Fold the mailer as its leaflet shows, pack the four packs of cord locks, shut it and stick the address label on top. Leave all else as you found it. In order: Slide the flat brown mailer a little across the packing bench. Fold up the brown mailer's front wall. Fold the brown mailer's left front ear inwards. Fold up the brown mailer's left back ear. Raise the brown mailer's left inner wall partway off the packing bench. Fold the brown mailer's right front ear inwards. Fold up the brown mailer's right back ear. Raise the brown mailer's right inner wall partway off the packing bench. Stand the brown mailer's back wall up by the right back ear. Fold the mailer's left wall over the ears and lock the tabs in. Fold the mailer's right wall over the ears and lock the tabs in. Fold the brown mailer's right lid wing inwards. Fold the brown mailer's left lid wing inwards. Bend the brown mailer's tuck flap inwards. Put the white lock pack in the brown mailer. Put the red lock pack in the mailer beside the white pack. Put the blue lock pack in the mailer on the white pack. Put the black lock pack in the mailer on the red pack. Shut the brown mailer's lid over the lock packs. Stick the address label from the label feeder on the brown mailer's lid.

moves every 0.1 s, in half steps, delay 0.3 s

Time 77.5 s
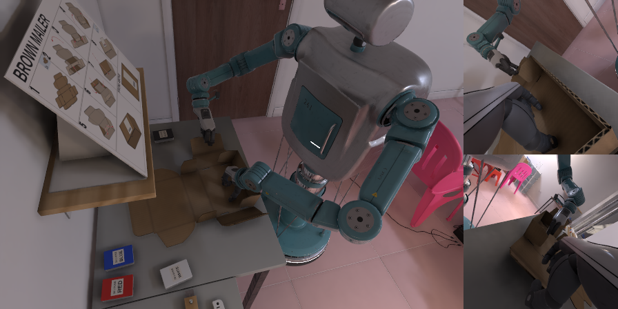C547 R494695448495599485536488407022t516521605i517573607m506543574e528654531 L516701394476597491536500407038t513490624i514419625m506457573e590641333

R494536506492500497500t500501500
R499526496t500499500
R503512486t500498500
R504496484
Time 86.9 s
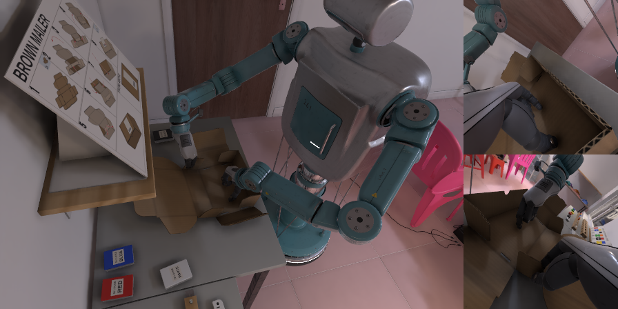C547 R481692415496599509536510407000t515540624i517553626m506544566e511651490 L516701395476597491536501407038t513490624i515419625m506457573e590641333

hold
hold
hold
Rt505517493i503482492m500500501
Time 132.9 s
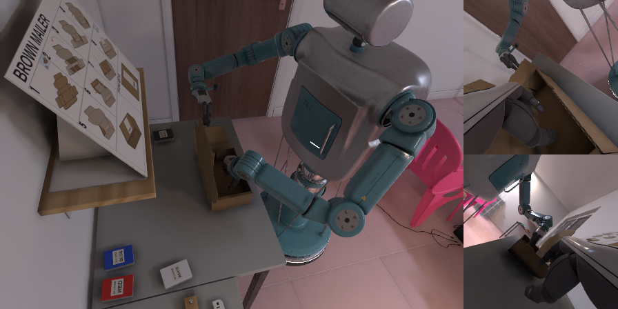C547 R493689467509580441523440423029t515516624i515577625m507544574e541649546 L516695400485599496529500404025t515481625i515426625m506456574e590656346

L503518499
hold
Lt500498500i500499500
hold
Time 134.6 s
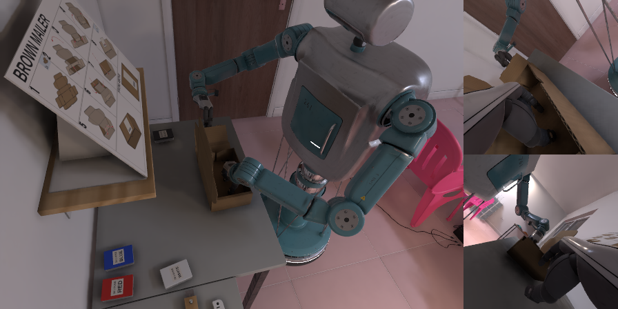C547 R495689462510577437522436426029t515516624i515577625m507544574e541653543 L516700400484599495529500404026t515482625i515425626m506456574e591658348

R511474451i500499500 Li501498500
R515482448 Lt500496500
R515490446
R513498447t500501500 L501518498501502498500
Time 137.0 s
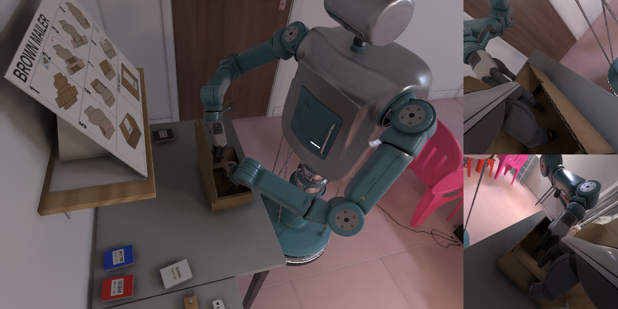C547 R505691427492600497528499404020t515523624i515572625m507544571e518652519 L516700400484599496528501404025t515480625i515425626m506456574e591658348

R497506503504500501500
R497506503504500501500t500502500i501493499 Lt500497500
R497506501504500501500t500502500 Lt500498500
R497506501504500501500t500503499
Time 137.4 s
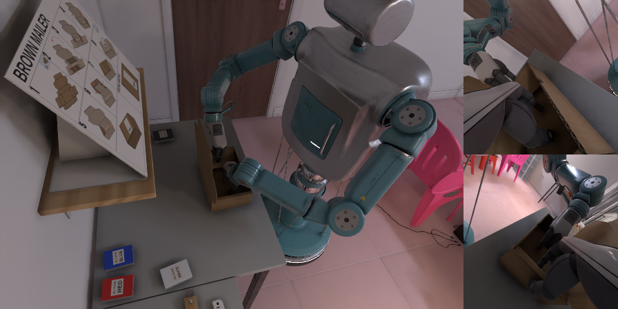C547 R505692428491600501528503404016t515526624i515571625m507544571e517651518 L516700400484599496528501404025t514480624i515425625m506456574e591658348

R497506501504500499500i500494499
Lt501498501i501500501
R497504501502500501500
Rt500502500
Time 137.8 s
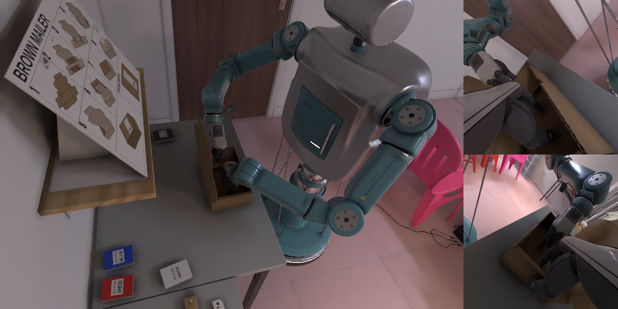C547 R505693428490599504528506404013t515528623i516569625m507544571e517651517 L516700400484599496528500404025t514480624i515425625m506456574e591658348

R497502501494500498500
R496500505483500494500 Lt501499500
R495500507473500492500t500503500i501494499
R497500508467500490500i501493499m500500499
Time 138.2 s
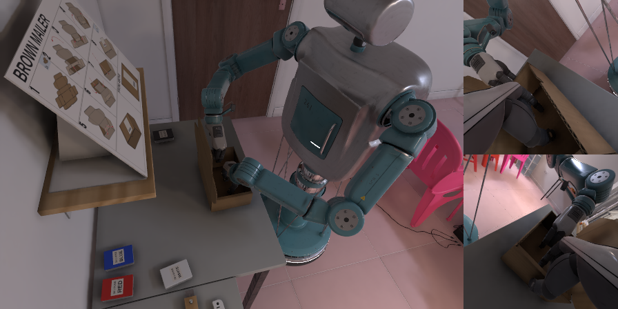C547 R505694428490599505528507404012t515529623i515568625m507544571e517652517 L516700400484599496528500404025t515480625i515425625m506456574e591658348

R497500508464500489500t500503500
R495500507464500489500t501504499i501493498 Lt501499500
R495502507465500490500t501506499i501492499
R495502507465500490500t501507498i501491498
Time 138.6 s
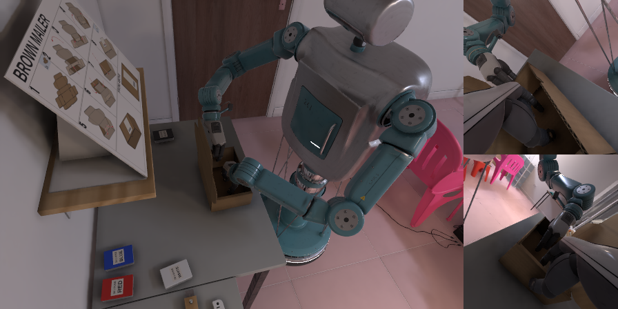C547 R505693429496599485528486405010t515530623i516566625m507544571e520652524 L516700400484599496528500404025t515481624i515425625m506456574e591658348

R496502505469500491500t501508498i501490498 Lt501499500
R497502503479500494500t501509498i501489497m500500499
R497500501488500498500t501509498i501488497
Rt501511497i501488496 Lt501499500i500499500
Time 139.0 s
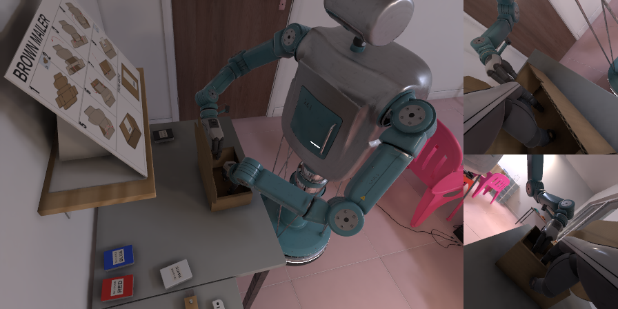C547 R504693429504592460526461412008t515532623i516565625m507544570e527653530 L516700400484599496528501404025t515481624i515426625m506456574e591658348

Rt501512497i501487496
Rt501514496i502487496m500500499
Ri502486495 Lt501500501
R499502497506500500500t502515495i503485495
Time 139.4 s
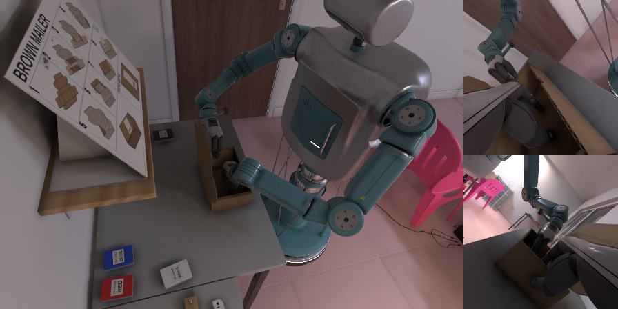C547 R504693430505588454525454415005t516533623i516562625m507543569e530655532 L516700400484599496528501404025t515481624i515426625m506456574e591658348

R502502494516500504500t502516494i503484494
R502502494523500506500t502517494i503483494m500500499
R503502492531500509500t502518494
R503502492535500508500t502520493i503481493
R502504494537500509500t502522492i503481493
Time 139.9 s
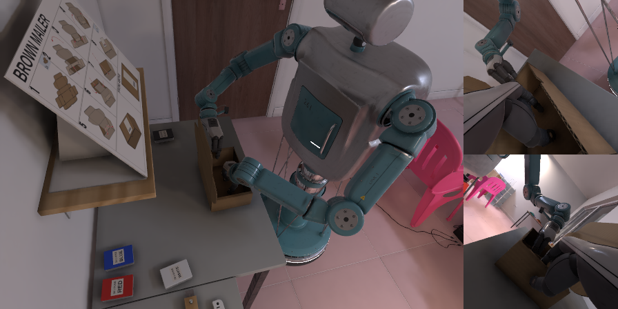C547 R504693430504591458526459413004t516533623i516561625m507543568e528654531 L516700400484599495528500404025t515481625i515426625m506456574e591658348

R502506494536500511500t503524491i503480492m500501499
R501506496536500511500t503525490
R501508498531500507500t503526489i503479491 Li500499501
Rt503528488 Lt502501500
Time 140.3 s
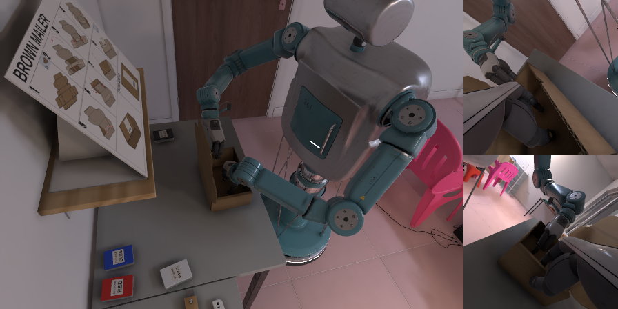C547 R504693429497598481528482406004t516533624i517560624m507543567e521651527 L516700400484599495528500404025t515481625i515426625m506456574e591658348

hold
Rt501530487i501478491m500500499 Li500498500
Rt502531486i501477490
R502512505i502476489m500500498
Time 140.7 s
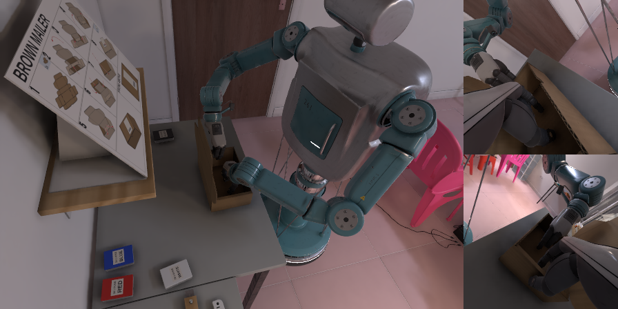C547 R504693428491600499528502404005t517532624i519559624m507544567e517650520 L516700400484599496528500404025t515481625i515426626m506456574e591658348

R501518504t502527489i502480492
R499522504t503524490i503484494m500500498
R498528506t502522492i502486496
R500532506t501519493i502486495 Li500498500
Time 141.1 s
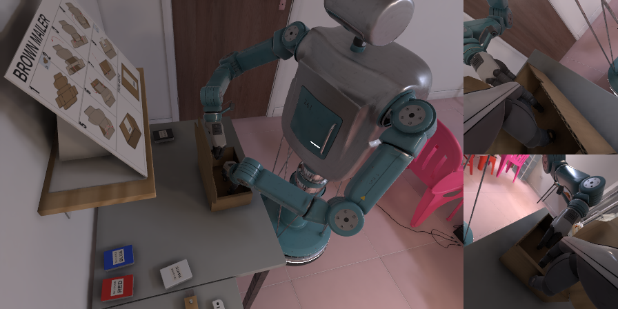C547 R505693429492600499528501404004t516532624i516558624m507544565e517650520 L516700400484599496528501404025t515481624i515426625m506456574e591658348

R500534506t501518494i502487496
R498534506t501517494i502488496
Rt501516495m499501499 L501518498
R497536508i502489497
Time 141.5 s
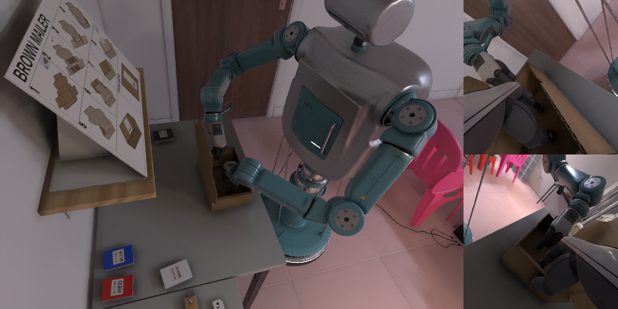C547 R505693428491600498528501404005t516531624i516558624m507544564e517651520 L516700400484599496528500404025t515481624i515426625m506456574e591658348

Ri502490498 Li500498501
Lt503501500
R499530508504500499500t501515496i501489497 Li500497501
hold
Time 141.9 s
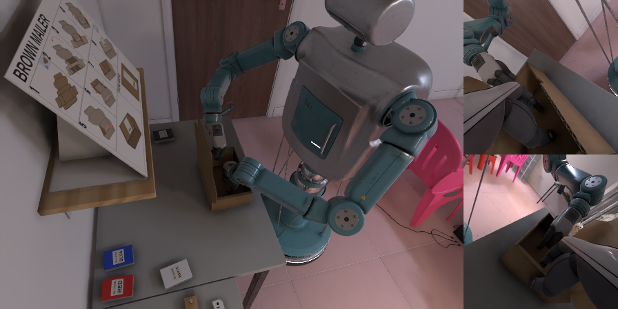C547 R505694428491600499528501404007t516531624i516559624m506545563e517651520 L516700400484599495528500404025t515481624i515425625m506456574e591658348

hold
Rt501515496 Lt503501501
R498524506t503525491i504480492m500499501
R498518506508500501500t504537483i506468483 Li500496500
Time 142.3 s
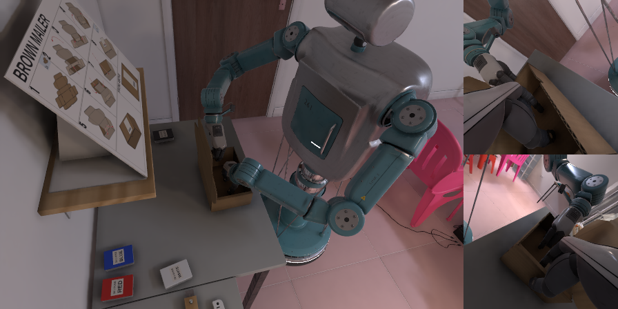C547 R505694428491600499528501404007t515530624i516560624m506545563e518651520 L516700400484599496528501404025t515481624i515426626m506456574e591658348

R499512504511500500500t505539481i506466481
R501506504509500499500
R499502504503498499500
R498500506491498497500m500501499
R497498508481500493500
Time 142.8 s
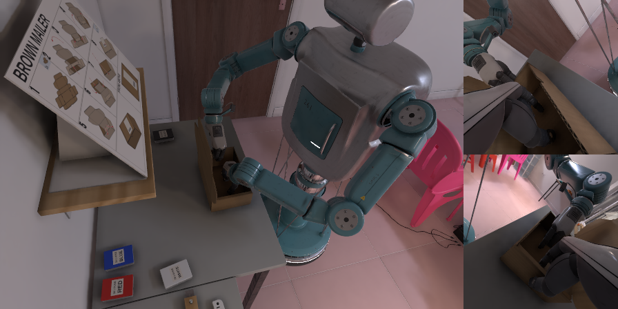C547 R505694428491600502527505404006t516531624i516559624m506544563e517651518 L516700400484599496528500404025t515481624i515425625m506456574e591658348

R497498508473500492500
R497496508469500491500
R498496506465500490500
R499494504465500490500t504534482i506473484
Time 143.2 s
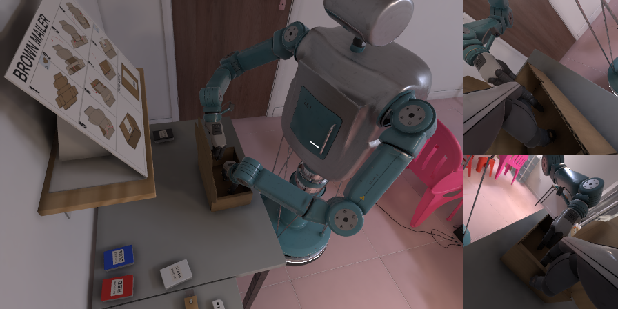C547 R505694429494600494528496404003t516533624i516558624m506545562e518651521 L516700400484599496528500404026t515481624i515425625m506456574e591658348

R499496504465500490500
R497496503467500490500
R497496503467500490500
R497496501475500493500
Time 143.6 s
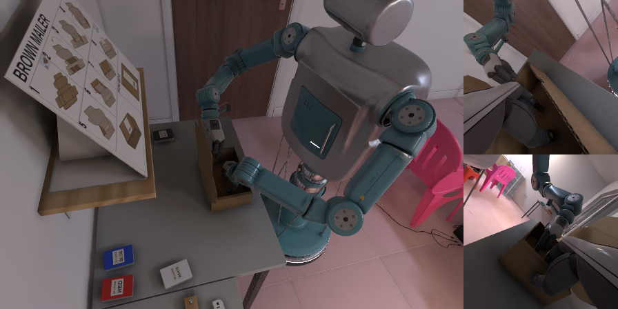C547 R505694430500596470527471408000t515536623i517554623m506546562e524651529 L516700400484599496528500404026t516482625i515425625m506456574e591658348

R499496497486500497500t504532484i506470482
R499494497 Lt501500500
R499492497496500499500
Li499498500
